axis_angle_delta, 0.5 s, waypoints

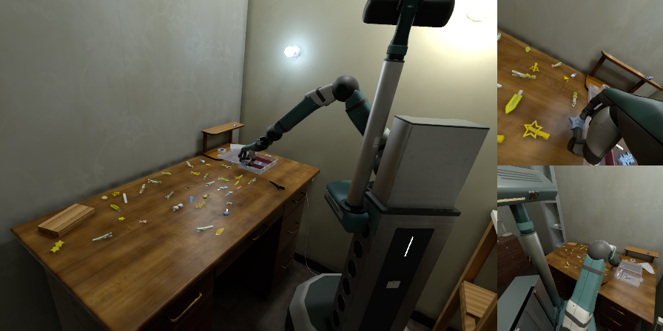R 407 516 792, -11 18 -98, 78 62 2, 6, tips 17 31 106, 18 61 108, 7 45 63. Base. Camera -823 637 1342, 91 -10 -41, -8 -99 8

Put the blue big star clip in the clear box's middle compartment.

position: 11.5 -5.3 -0.1; rotation: 0.09 0.07 -0.99 12.6; gripper: 0.0; thumb: 0.0 0.2 -0.1; index: 0.1 -0.4 -0.2; middle: 0.0 0.0 0.0
base: -0.1 0.0 0.0
